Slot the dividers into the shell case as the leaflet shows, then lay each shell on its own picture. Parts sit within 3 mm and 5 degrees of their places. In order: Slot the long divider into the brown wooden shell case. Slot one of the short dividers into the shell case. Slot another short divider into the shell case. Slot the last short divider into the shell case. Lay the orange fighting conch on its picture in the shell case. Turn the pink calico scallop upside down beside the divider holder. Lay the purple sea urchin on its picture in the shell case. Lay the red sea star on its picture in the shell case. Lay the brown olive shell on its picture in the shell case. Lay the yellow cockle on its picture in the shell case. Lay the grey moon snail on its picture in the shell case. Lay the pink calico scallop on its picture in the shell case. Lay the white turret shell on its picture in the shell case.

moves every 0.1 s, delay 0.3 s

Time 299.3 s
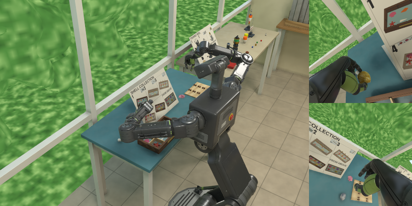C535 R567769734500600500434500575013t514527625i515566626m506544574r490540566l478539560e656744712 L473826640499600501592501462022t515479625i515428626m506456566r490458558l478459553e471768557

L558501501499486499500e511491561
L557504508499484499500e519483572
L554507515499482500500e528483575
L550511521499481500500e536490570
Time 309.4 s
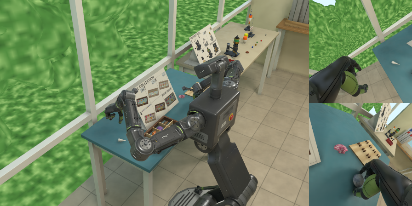C535 R585847743500600501523499597033t515514625i515579626m506544574r490540566l478539560e644760719 L450769586500600500588500452030t515484624i515422625m506456574r490460566l479461560e491747505

Rt499500499
hold
Rt499505500i500495500
R501499499t500505500
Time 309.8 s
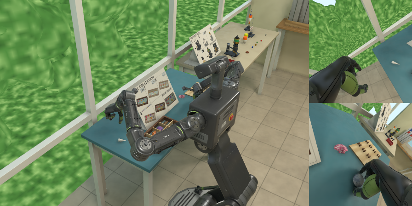C535 R585847743500600501523499597033t515514625i515579625m506544574r490540566l478539560e645761718 L450769585500600500588500452030t515484624i515422625m506456574r490460566l479461560e491747505

R502498499
Rt500504500i500495500
Rt500504500i500496500
Ri500496500
Rt500504500i500496500
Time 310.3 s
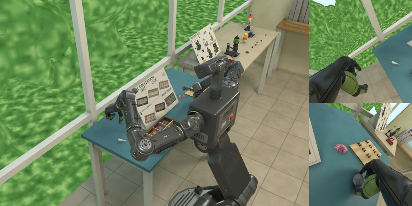C535 R585847743500600501523499597026t515518624i515575625m506544574r490540566l478539560e645761718 L450769586500600500588500452030t515484624i515422625m506456574r490460566l479461560e491747505

Rt500499500i501500500
Rt500504499i500496499m500500499r500500499l500500499
Rt501506499i501493499m500500497r500500497l501500497
hold
